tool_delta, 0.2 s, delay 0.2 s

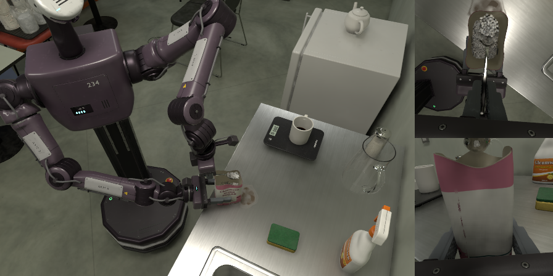R 31 953 513, 99 12 11, 11 0 -99, 61. L -25 822 505, 8 100 1, 11 0 -99, 7. Camera 1009, -3 78 62, 100 4 0

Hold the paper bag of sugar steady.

R500500499500500500494 L494500490500514501493
